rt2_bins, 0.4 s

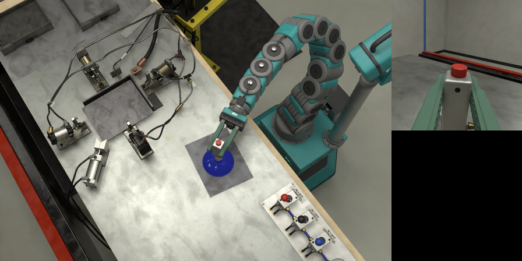R 505 75 999, 89 46 -2, 46 -89 0, 30. Camera 802 502 2370, -19 -35 -92, -83 56 -4

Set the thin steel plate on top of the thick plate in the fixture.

0 137 129 144 130 128 126 255
